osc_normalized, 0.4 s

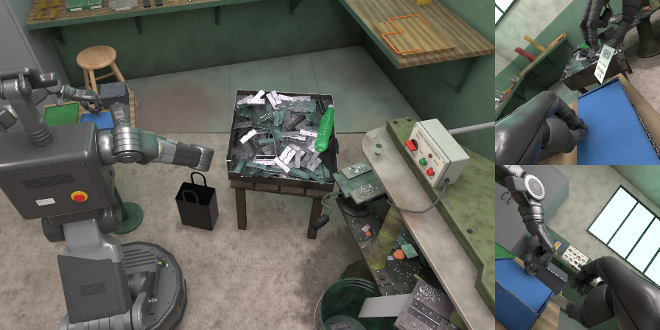R 447 -126 944, 70 10 -71, 70 9 70, 23, tips 14 27 125, 23 64 125, 6 64 126, -10 41 66, -21 39 59. L 563 -12 888, 3 -17 -99, -16 97 -17, 0, tips 16 -43 123, 23 -49 125, 6 -49 124, -10 -43 56, -22 -42 51. Base. Camera -900 -457 2017, 66 -11 -74, -19 -98 -2

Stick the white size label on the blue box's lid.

[0.002, 0.002, -0.003, 0.000, 0.000, 0.000, 0.51, 0.000, 0.000, 0.000, 0.000, 0.000, 0.000, 0.000, 0.000, 0.000, 0.000, 0.000, 0.000, 0.000, 0.000, 0.000, 0.000, 0.000, 0.000, 0.000, 0.000, 0.000, 0.99, 0.000, 0.000, 0.000, 0.000, 0.000, 0.000, 0.000, 0.000, 0.000, 0.000, 0.000, 0.000, 0.000, 0.000, 0.000, 0.000, 0.000, 0.000]
